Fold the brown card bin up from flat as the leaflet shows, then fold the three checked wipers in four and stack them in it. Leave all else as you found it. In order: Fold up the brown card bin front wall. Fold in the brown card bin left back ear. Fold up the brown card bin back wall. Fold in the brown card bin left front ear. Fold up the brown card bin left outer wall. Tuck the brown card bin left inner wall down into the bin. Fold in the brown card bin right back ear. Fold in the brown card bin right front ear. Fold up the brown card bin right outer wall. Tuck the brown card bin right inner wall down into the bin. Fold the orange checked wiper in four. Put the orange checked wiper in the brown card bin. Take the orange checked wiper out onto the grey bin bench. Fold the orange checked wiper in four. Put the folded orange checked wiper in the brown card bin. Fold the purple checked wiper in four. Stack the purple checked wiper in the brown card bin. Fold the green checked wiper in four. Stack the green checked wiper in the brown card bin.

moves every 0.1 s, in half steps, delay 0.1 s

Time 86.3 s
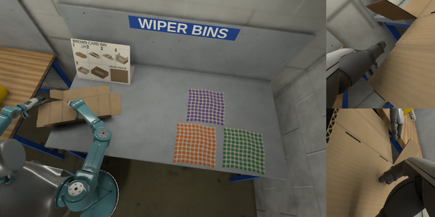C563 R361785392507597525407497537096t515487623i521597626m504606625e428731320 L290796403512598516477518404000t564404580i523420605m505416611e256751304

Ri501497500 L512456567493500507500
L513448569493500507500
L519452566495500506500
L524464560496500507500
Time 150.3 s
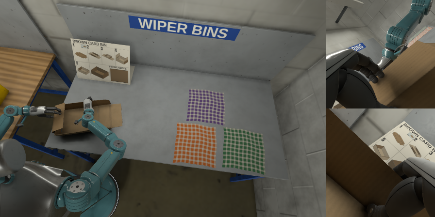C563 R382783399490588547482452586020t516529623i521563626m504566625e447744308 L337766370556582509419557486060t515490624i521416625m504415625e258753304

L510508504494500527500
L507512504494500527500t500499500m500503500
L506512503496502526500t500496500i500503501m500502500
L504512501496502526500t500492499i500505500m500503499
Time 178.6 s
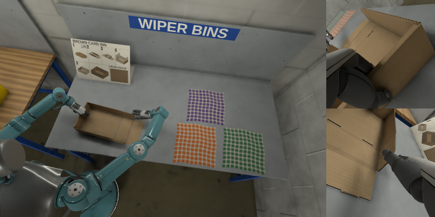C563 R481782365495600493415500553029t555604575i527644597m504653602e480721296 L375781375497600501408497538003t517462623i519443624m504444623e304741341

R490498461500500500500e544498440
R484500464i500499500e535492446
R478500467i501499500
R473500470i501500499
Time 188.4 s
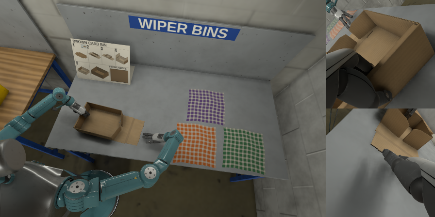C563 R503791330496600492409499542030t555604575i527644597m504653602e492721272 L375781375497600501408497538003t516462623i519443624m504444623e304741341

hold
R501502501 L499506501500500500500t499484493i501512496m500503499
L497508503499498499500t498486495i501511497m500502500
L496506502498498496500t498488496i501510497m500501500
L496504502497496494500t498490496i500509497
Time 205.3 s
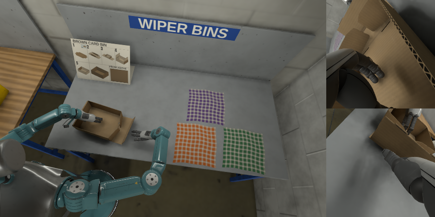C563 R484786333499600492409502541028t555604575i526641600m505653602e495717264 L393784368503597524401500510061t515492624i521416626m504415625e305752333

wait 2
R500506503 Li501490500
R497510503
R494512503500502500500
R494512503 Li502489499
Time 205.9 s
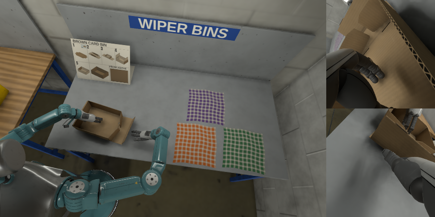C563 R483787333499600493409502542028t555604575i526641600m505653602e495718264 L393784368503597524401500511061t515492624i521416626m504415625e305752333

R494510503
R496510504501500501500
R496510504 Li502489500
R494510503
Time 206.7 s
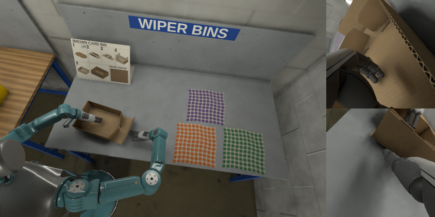C563 R480790334498600493410501543028t555604575i526641600m505653602e494719264 L393785368503597524401500510062t515492624i521415625m504415625e305752333

R490506505501500501500
R490504505
R492502506
R492504506 Li501488499
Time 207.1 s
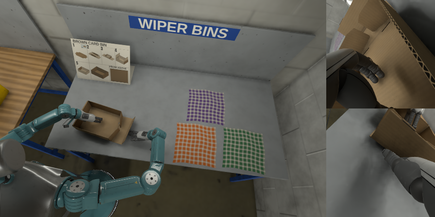C563 R478791334497600494410500543028t555604575i526641600m505653602e494720265 L393784368503597524401500510062t515492624i521415626m504415625e305752333

R492504506
R490504505
R490502505
R490502505 Li502487499
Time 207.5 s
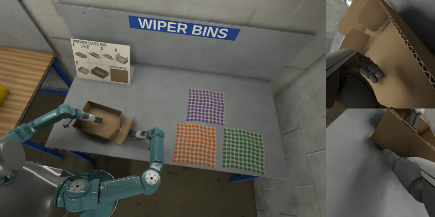C563 R475791335497600494410500543028t555604575i526641600m505652603e494720265 L393785368503597524401500511062t515492624i521415625m504415625e305752333

R492498506m500502498
R493496507
R493494507
R492492506m499503497
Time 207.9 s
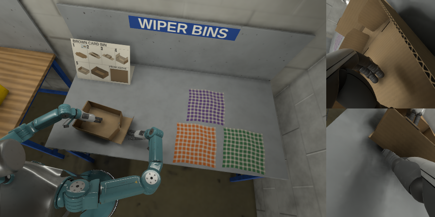C563 R474791335497600494410500543027t555604575i526641600m505652604e494720265 L393785368503597524401500511062t515492624i521415625m504415625e305752333

R493490505m499503496
R495490506m500503496
R495490506m500505493 Li502487500
R495488506m500506494
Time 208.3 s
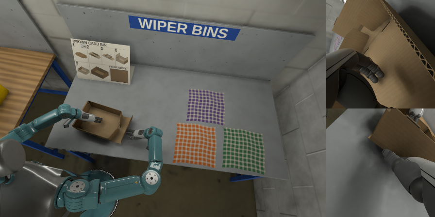C563 R473789336498600494410501543026t555604575i526641600m504650606e494719265 L393785368503597524401500510062t515492624i521415625m504415625e305752333

R493488505m500506493
R493488507m501507492
R493486507m501506493 Li502486499
R492484506m502508491
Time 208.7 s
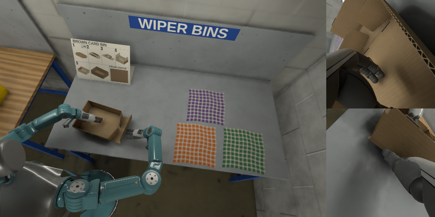C563 R472787336499600493410502543025t555604575i526640601m503649607e495719265 L393784368503597524401500510062t515492624i521415626m504415625e305752333

R489482506i501504494
R488480508i501505493m503511487
R486480509i501506492m503511486
R500504503501500501500i502506491m503512484 Li502494500
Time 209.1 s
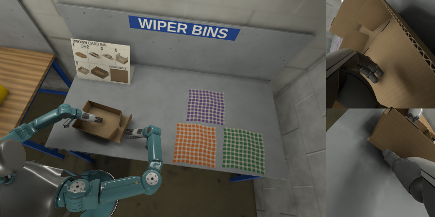C563 R472785336500600492410503544025t555604575i526639603m503649608e495718264 L394784368503597525401501510065t515492624i521408625m504415625e305752333

Ri502506490m504513482 L496528499i502497500
R500500503503498506500i501505491m503509486 Li502500501
Ri501504491 Li502502501
Ri500503494m502507488 Li502503501
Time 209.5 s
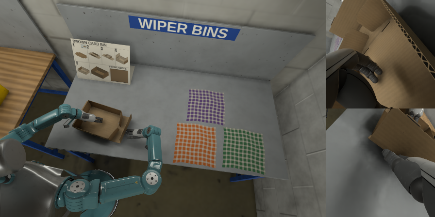C563 R473787336500600492410504544028t555604575i527641598m504653602e495718265 L394785368503597525401500510067t515492624i520406625m504415625e305752333

Ri501505492m502504493 Li502505501
R495492506505498507500i500505494m502504492 Li503506501
Rm502507488 Li503507501
R492490506i500506495m502507488 L494526500i503508501
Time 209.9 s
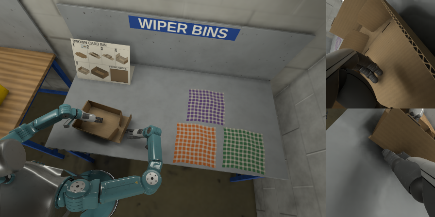C563 R472787336500600492410503543028t555604575i527641596m505654602e495719265 L394785368503597525401501510066t515492624i521408625m504415625e305752333

R492486506m502507487 Li503509501
R490484508 L492528500i502509500
R490482508m502505489 Li503508500
R490484508i500503497m501509485 Li503506500
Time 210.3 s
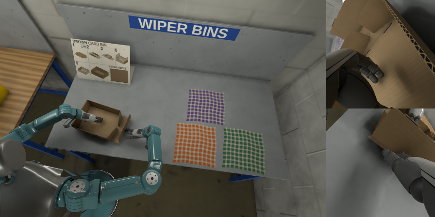C563 R471786336500600492410503543028t555604575i527644594m505651602e495718265 L394785368503597525401501510061t515492624i521416625m504415625e305752333

R492484506i500503497m501512482 Li503503501
R492482506i500503498m500510487
R492482509m500511486 Li502500501
R492482509i501502498m500510489 Li502498501
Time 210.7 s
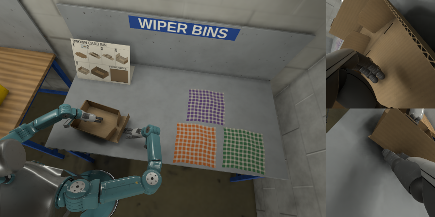C563 R471784336500600492410504543031t555604575i527646593m506653598e495718265 L394785368503597525400501510059t515492624i521420625m504415625e305752333

R492484506i500499502m499508492 L493526499i502496501
R496490504i500497504 Li502495501
R497492503m499502498 L494528500i502494501
R497494503i500497503m499502499 Li502493501
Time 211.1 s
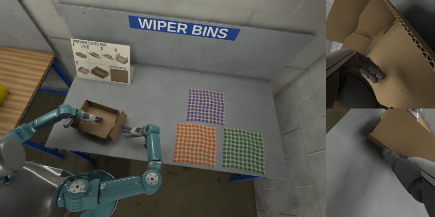C563 R469781337498600493410501543032t555604575i527645595m505658594e495717264 L394785368503597525400500510060t515492624i521420625m504415625e305752333

R496494504m499501499 Li502492501
R496494504m499500500 Li502492501
R496494504m499500500 Li503491501
Rm499501500 Li503490501
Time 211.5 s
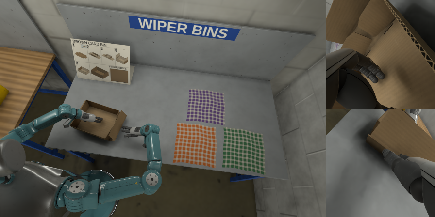C563 R468780337498600494410501543030t555604575i527643597m504656598e495717264 L394784368503597525401500510060t515492624i521419625m504415625e305752333

Li503489501
Li503488501
Rm500501498
Rm500501498 Li502487500
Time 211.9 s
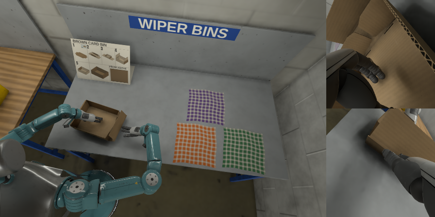C563 R468780337498600494410501543030t555604575i527643597m504655600e495717264 L393784368503597525401500510060t515492624i521418626m504415625e305752333

R500502503 L499528499i502486499
R497502503
R494500503 Li503485499
R492500503 Li503485499
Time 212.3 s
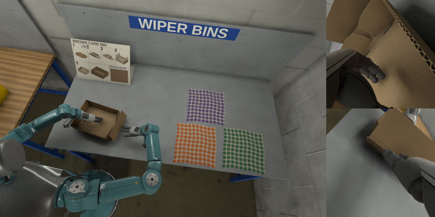C563 R467780337498600494410501543029t555604575i527643597m504654601e495717264 L393784368503597525401500510060t515492624i521418626m504415625e305752333

R490500505m500502498 Li503484499
R488500505
R488500505m501502498 Li503483498
R489500503
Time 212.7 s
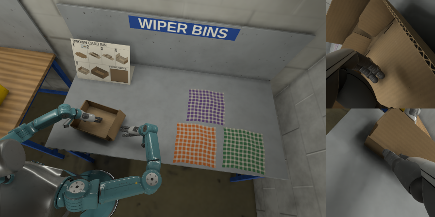C563 R465779338498600494410501543029t555604575i527643597m503654601e495717265 L393784368502597525401500510061t515492624i521417625m504415625e305752333

R489500503m501502497 Li503482498
R490498505m502501498
R489498506 Li503482499
R489498506
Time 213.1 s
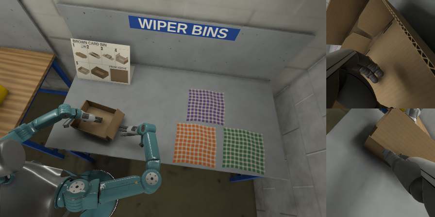C563 R463779338498600494410501543029t555604575i527643597m505653602e495717265 L393785368502597525401500510066t515492624i521407624m504415625e305752333

R490498505 Li503493500
R490498505 L497524500i503497500
R489498506 L499526499i503500501
R489498506 Lt500498500i501501501
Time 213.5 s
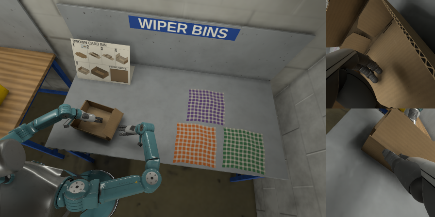C563 R461778339498600494410501543029t555604575i527643597m505653602e495717266 L393785368503597525400500510067t515492624i521404624m504415625e305752333

R489500506 Lt500493500i500507501m500502500
R489502506m500502497 Lt501489500i500510501m500503500
R489502506m500502498 Lt501488500i500511501m500504500
R489502506 Lt501492500m500502500
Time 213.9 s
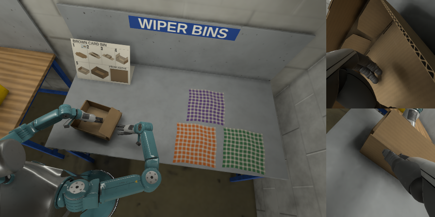C563 R458778340497600494410500543029t555604575i527643597m505653602e494718267 L394785368503597525401500510060t514487624i520407625m504417625e305752333

R489502506m500503498 Lt501497500i501508501m500499500
R492502506 Lt501501500
R493502505 L492526503t501503500i501507501
R496500504m499503496 Lt501504500i501506501m500498500
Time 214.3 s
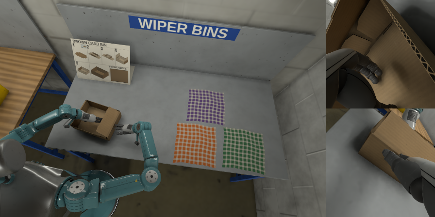C563 R457778341497600494410500543030t555604575i527643597m505654601e494718268 L394785368503597525401500510058t514485624i520407625m504417625e305752333

Rm499502497
L492528503t501504500
Lt501504500
Rm499501498 Lt501499500m500503500
L492526503t502494500i502508501m500505500
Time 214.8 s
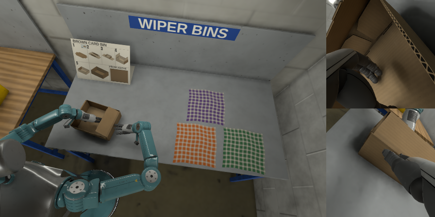C563 R456777341498600494410500543029t555604575i527643597m505654601e494718268 L394785367503597525401501511061t514487624i519408625m504416625e305752333

Rm499501499 L492524503t502490500i501511501m500506500
Rm499501499 L492522503t502489499i501512500
Rm499500500 Lt502489499m500503499
Rm498501499 L492520503t501491499i501514500m500503499
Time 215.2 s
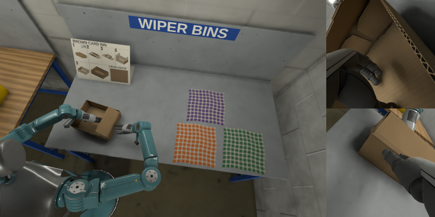C563 R456777341497600494410500543029t555604575i527643597m505653602e494718268 L394785367503597525401500510049t515479624i519408624m504421625e306752333

L490520502t501493499i501515500m500504499
Lt500495500i502514501m500504500
Rm500501498 Lt500499500i502509501
Lt500497499i502509500m500504500
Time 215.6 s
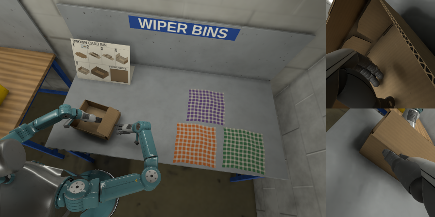C563 R456778341497600494410500543029t555604575i527643597m503653602e494718268 L394785368502597525401500510035t516472623i519418625m504426624e305752333

Lt500496499i501509500m500504500
Rm501501499 Lt500497500
Rm501502499 Lt499510502i501508501m500498501
Rm502502499 Li501509501
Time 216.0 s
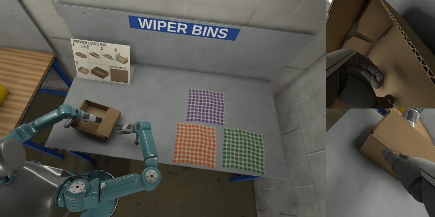C563 R456778341497600494410500543029t555604575i527643597m503653602e494718268 L394785367502597525401500510031t516470623i519419625m504429625e305752333

Li502510501
Li502511500
Rm502502497 Li502512499
R501502501 Li502513499
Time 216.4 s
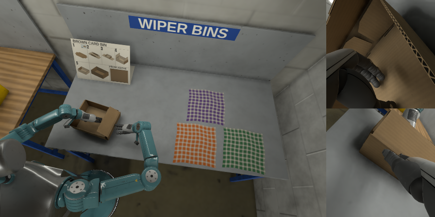C563 R456778341498600494410501543029t555604575i527643597m504654602e494718268 L394784368503597525401500510041t515480624i520421626m504426625e306752333

R517504496502498504500m501501498 Li502513499
R538508491505498507500 L490522502i502512499
R559510486509496511500
R567510482512496514500m500504495 Li502510498
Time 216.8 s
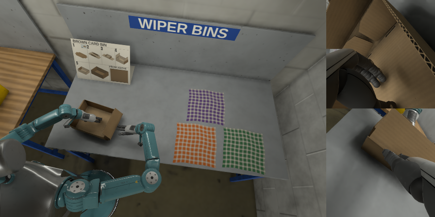C563 R464779339493600497409494542028t555604575i527643597m505651605e495718265 L394784368502597525400500510039t515480624i521426626m504426625e306752333

R553508486512496516500
R531506493511496521500m499503496
R513502498511496524500 Li501507499
R504498498511496526500e497510503 Li500505500
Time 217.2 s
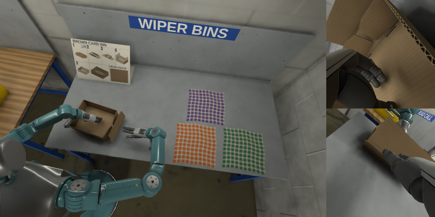C563 R471780337477597506410477538029t555604575i527643597m504652604e495720262 L394785368502597525400499510037t515480624i522429624m504426625e306751333

R501496499511498529500m500502498
R500492503513498530500 Li500504500
R497490503514498529500 Li500503500
R492488503514498529500m500502497 Li501502500
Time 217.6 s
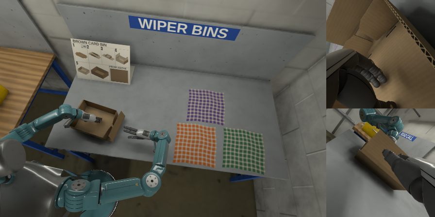C563 R470777337456589515417454532029t555604575i527643597m504654602e494723263 L394784368502597525400499510037t515480624i521429625m504426625e306751333

R487484502513498530500 Li501502501
R482480505513498530500m500500499 Li501501501
R475478507511498529500m500499501e486534504 Li501501501
R471478509511498529500e483538504 Li500500501
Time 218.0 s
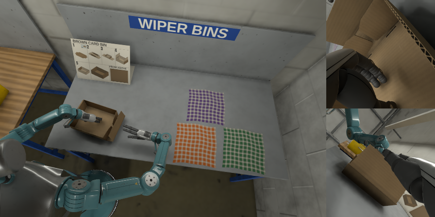C563 R465772338437575522430433526030t555604575i527643597m504654601e491729264 L394784368502597525401499510037t515480624i521429625m504426625e306751333

R472480507510498525500e485534502 L492520500i500499501
R478484507507498517500m500499501e487526499
R488490505503498508500 Li501499500
R494498503 Li501498500
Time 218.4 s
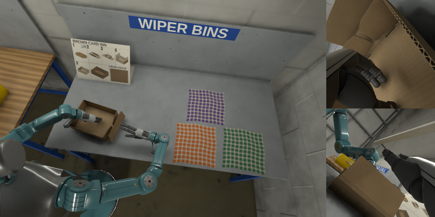C563 R460768339427564525439423521029t555604575i527643597m504653602e489735264 L394784367502597525401499510038t515480624i521428625m504426625e306751333

hold
Li501498501
Li501498501
R501500501t511492504i499496505m500498502 Li501497501
Rt523467520i497487514m500487511
Rt515437538i495472523m500474518
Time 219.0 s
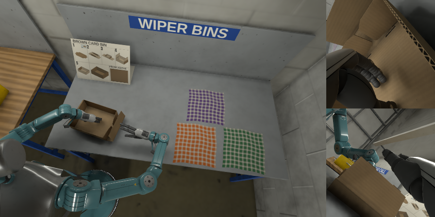C563 R460768339427564525439423521031t560601577i526641599m504652603e489735264 L394784367501597525401499510038t515480624i521428625m504426625e306751333

Rt481413545i495469521m500466517 Li502497501
Rt442411532i497478513m500471513 Li502496501
Rt448441515i499486507m500479507
Rt463468500m500487503
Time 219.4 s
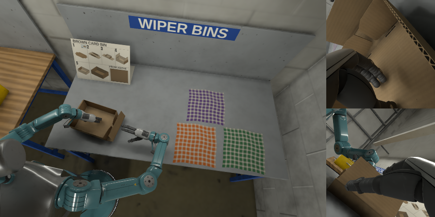C563 R460768339427564525439423521089t541509626i521610622m504616623e489735264 L394784368501597525401499510038t515480624i521427625m504426625e305751333

Rt486487497i500496502 Li501496501
Rt493494498
Li501495501
hold
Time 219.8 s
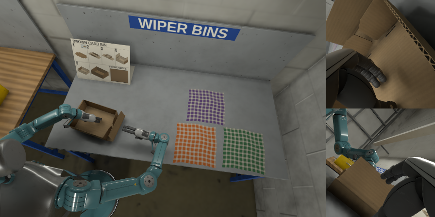C563 R460768339427564525439423521096t516488623i521606624m504606625e489735264 L393784368501597525401499510038t515480624i521427625m504426625e305751333

R497502503t499501500i500499500m500499500 L496518502
R495502506500500503500 L493514502
R489502509502500504500t500504501i500499500m500498500e490516505 L492510503
R485502514503500506500t500502501i500498501m500497500e488520505 L489508503i501496501
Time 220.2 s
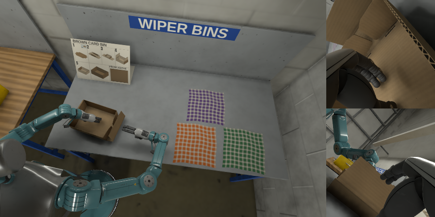C563 R459768340426563525440422520096t515490623i521604624m504605625e488736264 L393784368501597524401498510040t515480624i522425625m504426625e305751333

R482502514502500507500t500504501i500496501m500495500e486520509 L485506505
R484502515502500507500t500507502i500494502m500499501e486518509 L482506505
R481502515502500507500t500503500i500497500m500498500e485518511 L479506508i500502500
R481502515500502506500t500503500i500499500m500498500e483520509 L478504510i499505500
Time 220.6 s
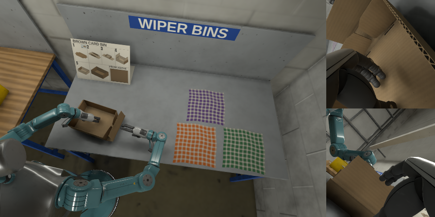C563 R455768343423559526445419519090t516495625i521599626m505603626e485740267 L390784369500597524401498510042t515480624i522419626m504426625e303751333

R481502515500502506500t500507501i500496501m500495500e483518509 L478504510i499507500
R482502514503500506500t500502500i500497500e485518511 L479504508i499507500
R482502514503500506500t500503500m500495500e486518512 L481506507i500506499
R481502515502500507500i500499499m500495500e484518512 L481508507i500505499
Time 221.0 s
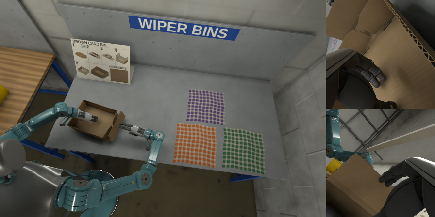C563 R451769347421555527448416518082t516499625i521596626m505597625e481744269 L386784370500597524401497510040t515480624i521424626m504426625e300751333

R482502514502500507500t500502499i500498499m500495500e484516512 L483510507i500505499
R488502511502500504500t500502500i500497500m500496500e486514509 L488512505
R492502506t499500500i500499500m500499500e490510505 L492514503
Rt500508501i500495501m500496500
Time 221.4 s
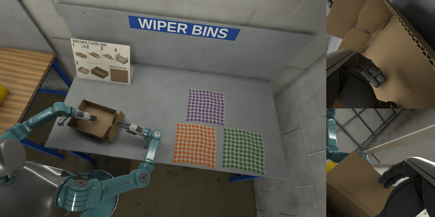C563 R448769349419552528451415517077t516501625i521593626m505592625e479747271 L384784371500597525401498510039t515480624i521427625m504426625e298751333

Rt500502500i500499500m500499500
Rt500508500i500495500m500497500 Li501502500
R501500501t500513500i500492500m500496500 Li501501500
Rt500497500i500501500m500501500
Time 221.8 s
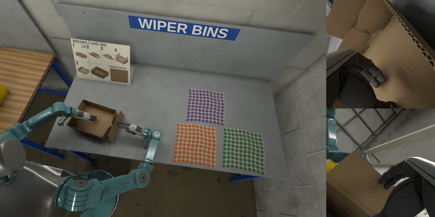C563 R448769349419552528451415517065t515509625i521588626m505590625e478747271 L384784371501597525401498510038t515480624i521427625m504426625e298751333

hold
Rt500490499
R501500501 Li501500500
hold
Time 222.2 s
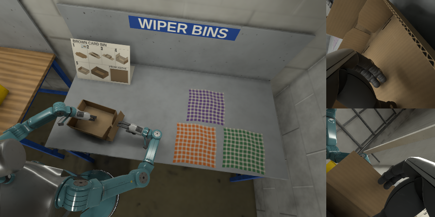C563 R448769349419552528451415517074t515503625i521592626m505591625e478747271 L384784371501597525401498510038t515480624i521427625m504426625e298751333

hold
Li501500501
hold
L494514500
L494516500i501499501
hold
L496518502
hold
Li500498500
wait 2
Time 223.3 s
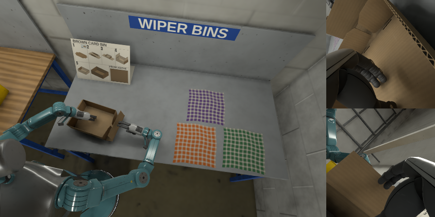C563 R448769349419552528451415517074t515502624i521592626m505591625e478747271 L384784371501597525401499510038t515480624i521427625m504426625e298751333

R494502503t500501500i500499500
R489504506500500503500t500502500m500498500 Li501497501
R482506508t500503500i500501500m500499500e485516502
R478506510501500501500t500508500i500497500m500497500e482520502
